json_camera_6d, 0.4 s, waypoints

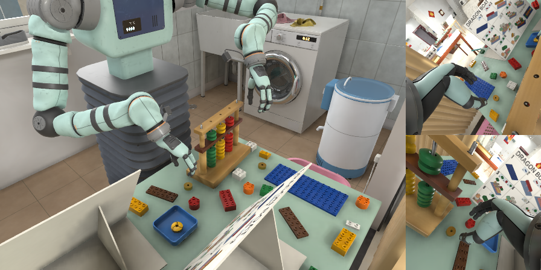R -55 93 776, 11 76 63, 77 34 -54, 44, tips 13 10 104, 20 68 105, 6 68 106. L 160 -90 817, -6 86 50, -44 -47 76, 44, tips 13 -11 104, 20 -67 105, 6 -68 105. Base. Camera 1320, -3 -83 -55
{"right": {"position": [-0.055, 0.093, 0.776], "rotation": [0.632, -0.547, 0.549, 0.767, 0.341, -0.544], "gripper": 0.044, "thumb": [0.013, 0.010, 0.104], "index": [0.020, 0.068, 0.105], "middle": [0.006, 0.068, 0.106]}, "left": {"position": [0.160, -0.090, 0.817], "rotation": [-0.894, 0.177, -0.412, -0.445, -0.474, 0.760], "gripper": 0.044, "thumb": [0.013, -0.011, 0.104], "index": [0.020, -0.067, 0.105], "middle": [0.006, -0.068, 0.105]}, "base": [0.000, 0.000, 0.000]}

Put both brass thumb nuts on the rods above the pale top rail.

{"right": {"position": [-0.047, 0.117, 0.809], "rotation": [0.654, -0.432, 0.621, 0.756, 0.345, -0.556], "gripper": 0.045, "thumb": [0.013, 0.010, 0.104], "index": [0.020, 0.068, 0.105], "middle": [0.006, 0.068, 0.106]}, "left": {"position": [0.195, -0.058, 0.832], "rotation": [-0.986, 0.047, -0.161, -0.161, -0.525, 0.836], "gripper": 0.044, "thumb": [0.013, -0.011, 0.104], "index": [0.020, -0.067, 0.105], "middle": [0.006, -0.068, 0.105]}, "base": [0.000, 0.000, 0.000]}
